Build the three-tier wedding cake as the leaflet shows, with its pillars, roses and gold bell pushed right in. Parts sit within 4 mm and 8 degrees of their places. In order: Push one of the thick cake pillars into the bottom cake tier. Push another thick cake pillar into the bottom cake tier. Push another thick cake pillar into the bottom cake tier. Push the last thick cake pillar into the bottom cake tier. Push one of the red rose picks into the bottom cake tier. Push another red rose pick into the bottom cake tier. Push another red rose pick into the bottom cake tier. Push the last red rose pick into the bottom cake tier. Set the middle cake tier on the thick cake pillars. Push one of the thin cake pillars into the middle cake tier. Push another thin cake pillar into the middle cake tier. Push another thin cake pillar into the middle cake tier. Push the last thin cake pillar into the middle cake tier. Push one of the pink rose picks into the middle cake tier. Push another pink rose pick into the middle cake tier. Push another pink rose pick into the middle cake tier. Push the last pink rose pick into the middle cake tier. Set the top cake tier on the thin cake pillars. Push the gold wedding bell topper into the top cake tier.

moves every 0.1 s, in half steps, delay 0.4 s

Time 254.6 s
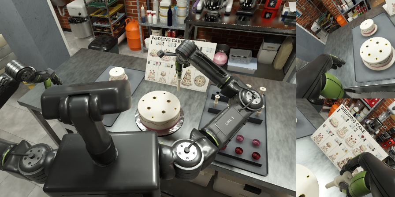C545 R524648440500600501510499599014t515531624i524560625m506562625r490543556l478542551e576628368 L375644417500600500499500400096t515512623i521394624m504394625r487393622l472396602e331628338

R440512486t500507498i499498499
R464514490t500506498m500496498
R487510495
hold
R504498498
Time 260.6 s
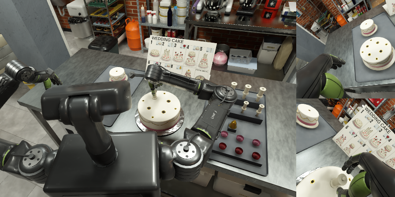C545 R495668435499600502513498599041t514518624i524575625m506575625r490540564l479539559e563635380 L375644417500600500499500400096t515512623i521394624m504394625r487393622l472396602e331628338

R609492506499500498500
R607494507e545496445
R607494507e539494446
R607494507
R607494507500500500500
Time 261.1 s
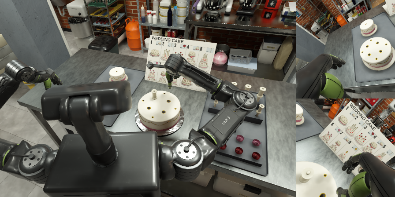C545 R515660437498600502513498599041t514518624i524575625m506575625r490540566l479539560e576633368 L375644417500600500499500400096t515512623i521394624m504394625r487393622l472396602e331628338

R607494507
R606496505
R607496507499500498500
R607496507
R605498506
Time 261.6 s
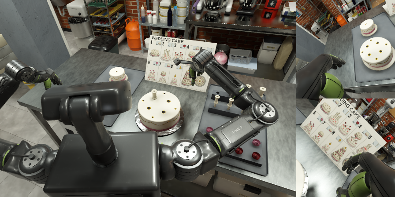C545 R547658439499600501513499599041t514518624i524575625m506575625r490540566l479539560e586633354 L375644417500600500499500400096t515512623i521394624m504394625r487393622l472396602e331628338

R607498507
R605502507e502494499
R598506506
R591508505
R566516504
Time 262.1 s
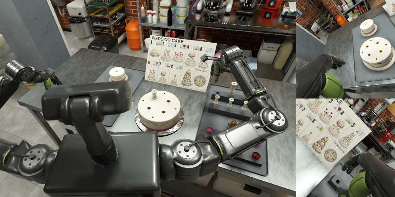C545 R574658442499600500512500599041t514518624i524575625m506575625r490540566l479539560e590633347 L375644417500600500499500400096t515512623i521394624m504394625r487393622l472396602e331628338

R538516502
R517510499
hold
R498496496
hold
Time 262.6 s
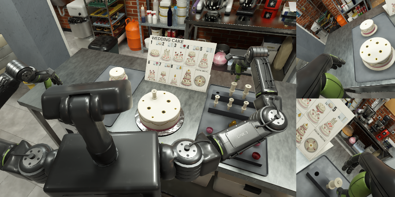C545 R601660444499600501513500599041t514518624i524575625m506575625r490540566l479539560e589633348 L375644417500600500499500400096t515512623i521394624m504394625r487393622l472396602e331628338

hold
hold
R497496499
hold
R496496497
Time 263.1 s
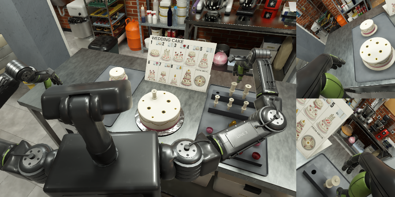C545 R604662444500600501513499599041t514518624i524575625m506575625r490540566l479539560e589633348 L375644417500600500499500400096t515512623i521394624m504394625r487393622l472396602e331628338

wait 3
R497512499497500499500
R498526501
R498538501
R497542499
R497544499
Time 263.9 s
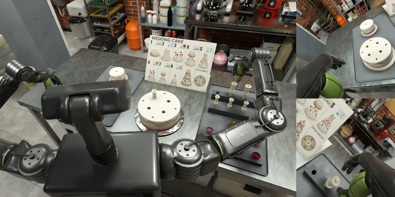C545 R604662444500600501513499599041t514518624i524575625m506575625r490540566l479539560e589633348 L375644417500600500499500400096t515512623i521394624m504394625r487393622l472396602e331628338

R499540498t501505500i500495500m501495500
R499534498t501511500i500489500m501489500
R498526496t500511500i500489500m500489500
R498512496t500510500i500489500m500489500
Rt500508500i500495500m500496500
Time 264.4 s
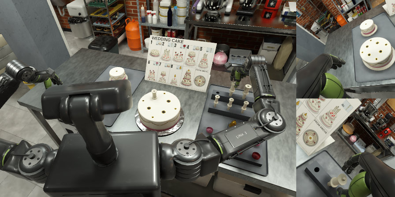C545 R603672445500600500513500599041t514518624i524575625m506575625r490540566l479539560e589636347 L375644417500600500499500400096t515512623i521394624m504394625r487393622l472396602e331628338

Rt500497500i500496500m500501500
Rt500502499i499499499m500498499
Rt501507498i499497499m499495498r500500498l500500498
Rt501509498r500500497l501500497
Rt501509498i500497499
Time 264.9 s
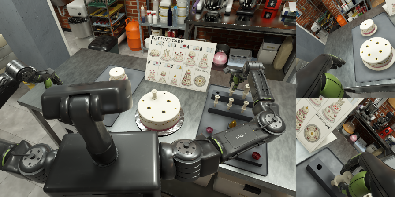C545 R603678444500600500513500599016t515530624i524561626m507562626r490540566l479539560e589638346 L375644417500600500499500400096t515512623i521394624m504394625r487393622l472396602e331628338

Ri499496499m500496499r500500497l501500497
Rm500495499r500500497
Ri499496499l500500498
R499494498r500500497l500500498
R499478498
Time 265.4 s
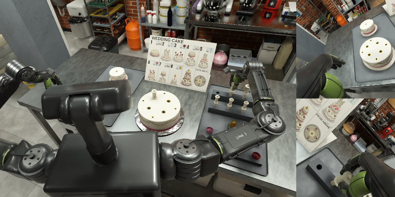C545 R603678444500600500513500599015t515531624i524561625m506562625r491540563l479539557e589638346 L375644417500600500499500400096t515512623i521394624m504394625r487393622l472396602e331628338

R499458498t500509498r499501497l500501498
R499440498i500495499m500495498
R496430495l500501499e498476510
R476424491t500510497r500501499l500501499e500476504
R454426487e499480498
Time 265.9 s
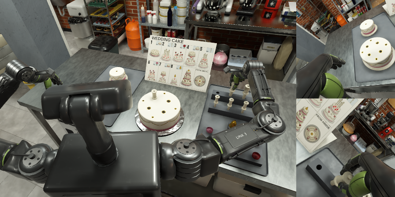C545 R603678444500600500513500599015t515531624i523561625m506561625r491540559l479539554e589637347 L375644417500600500499500400096t515512623i521394624m504394625r487393622l472396602e331628338

R429440481e503484492
R411456476t501511497m500494497r500502499l500501499
R401470474t501512497i498495498
R399478473
R399484473
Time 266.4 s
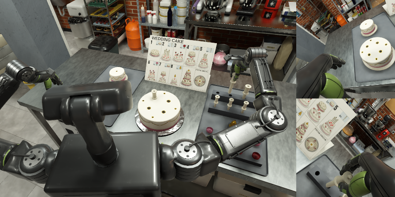C545 R599659443500600500513500599014t515531624i524560626m506561625r490541557l478541552e589632347 L375644417500600500499500400096t515512623i521394624m504394625r487393622l472396602e331628338

R397488474
R398490476
R397492474
R397492474e488490526
R399492475
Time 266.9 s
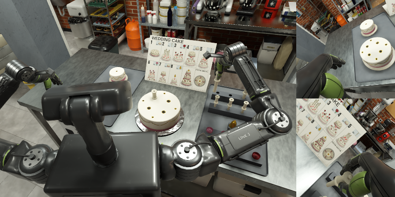C545 R573652437501600500513500599014t515531624i523560625m506561625r490543556l478542551e590631345 L375644417500600500499500400096t515512623i521394624m504394625r487393622l472396602e331628339

R399492473
R397494474
R399494473
R399492473
R399492475
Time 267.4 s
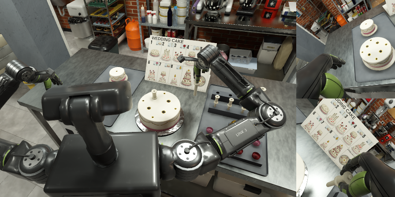C545 R545650430500600500513500599014t515531624i523560625m506561625r490543556l478542551e587629351 L375644417500600500499500400096t515512623i521394624m504394625r487393622l472396602e331628339

R397494474e446482563
R399498473500500500500e441480561
R401498474e439466553
R406502474e438462547
R415506476e442456536
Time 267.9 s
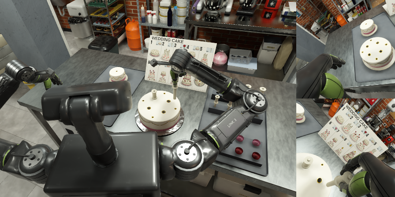C545 R517648424500600500513500599014t515531624i523560625m506561625r490543556l478542551e578627366 L375644417500600500499500400096t515512623i521394624m504394625r487393622l472396602e331628339

R438514481e457468525
R464516489
R487510495
Rt500512496
R503498496
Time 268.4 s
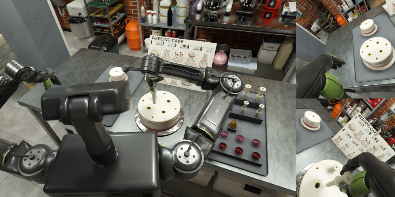C545 R491649417501600500513500599014t515531624i523560625m506561625r490543556l478542551e561618380 L375644417500600500499500400096t515512623i521394624m504394625r487393622l472396602e331628339

hold
R501498497
R504502498501500502500
R504506498499500503500
R505508497499500503500
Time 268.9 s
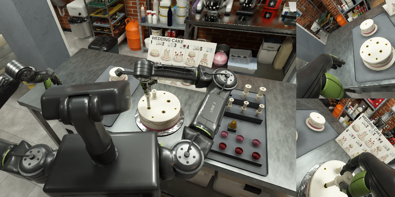C545 R486652416501600499513501599014t514531624i523560625m506561625r490543556l478542551e558617382 L375644417500600500499500400096t515512623i521394624m504394625r487393622l472396602e331628339

R505508497499500503500
R505508497
R503508496
R501508497
R502508499
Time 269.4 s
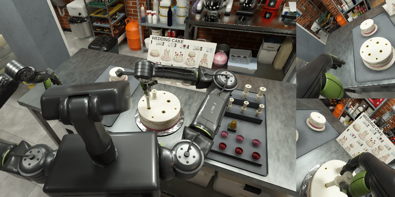C545 R486653416499600499513501599014t514531624i523560625m506561625r490543556l478542551e558618382 L375644417500600500499500400096t515512623i521394624m504394625r487393622l472396602e331628338

R504508498
R503508496
R501508497
R501508497
hold
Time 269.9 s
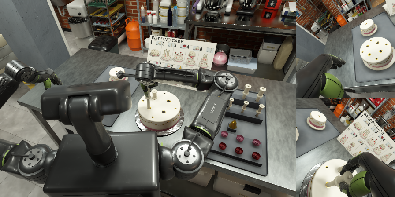C545 R486656416499600499513501599014t514531624i523560625m506561625r490543556l478542551e559619381 L375644417500600500499500400096t515512623i521394624m504394625r487393622l472396602e331628338

hold
hold
hold
R504498498
R505498497
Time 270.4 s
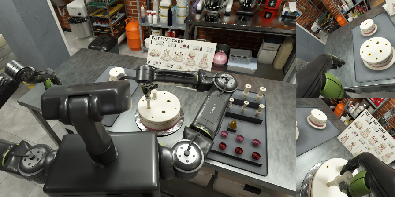C545 R486658416499600499513502599014t514531624i523560625m506561625r490543556l478542551e559621382 L375644417500600500499500400096t515512623i521394624m504394625r487393622l472396602e331628338

R505498497
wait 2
R501520497
R502542499
R502556499
R502562499
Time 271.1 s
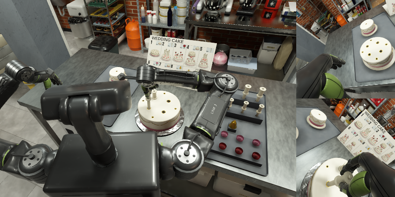C545 R487658416499600499513502599014t514531624i523560625m506561625r490543556l478542551e560621381 L375644417500600500499500400096t515512623i521394624m504394625r487393622l472396602e331628338

R501552497
R503536496e500516500
R503524496e502506499
R502516499
R504508498
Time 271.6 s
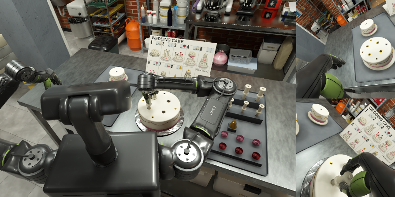C545 R486670416499600499513502599014t514531624i523560625m506561625r490543556l478542551e560627382 L375644417500600500499500400096t515512623i521394624m504394625r487393622l472396602e331628338

R504504498
hold
hold
R503500496t500506499i500498500m500497499
R503498496t500501500i500500501m500500501
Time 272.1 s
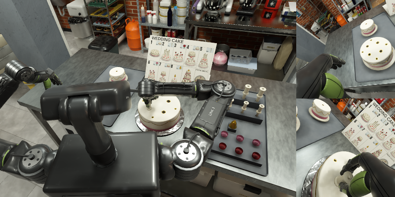C545 R486676416499600499513501599014t514531624i523560625m506561625r490543556l478542551e560630382 L375644417500600500499500400096t515512623i521394624m504394625r487393622l472396602e331628338

Rt500498500i500502500m500502500
Rt500496500i500504500m500504500
Rt500489500i500512499m500511499r500499502l500499501
Rt500489500i500514499m500512500r500497503l501497503
Ri500509500r500498506l500499504
Rt501497500m500503500r500499504l500499503
R502494499r500500503l500501504
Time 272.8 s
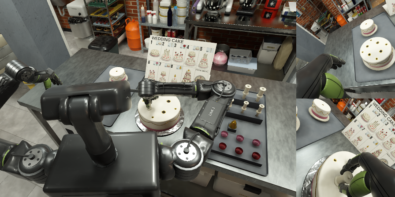C545 R486676416499600499513502599018t514529624i524562626m506563625r490543556l478542551e560630382 L375644417500600500499500400096t515512623i521394624m504394625r487393622l472396602e331628339

R502476499r500500502l501499504
R505456497r500500502l501499504
R517442499r500500502
R534438502r500500502
R566452508r500500502
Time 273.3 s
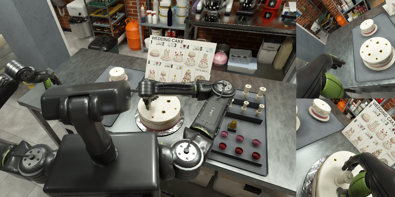C545 R486676416499600499513502599042t515518624i524575626m506575625r490540561l478540555e560630382 L375644417500600500499500400096t515512623i521394624m504394625r487393622l472396602e331628338

R595468513500502500500
R609482515e571502431
R611486514500502500500e569504425
R609490515e560508425
R607494516500502500500e552510427
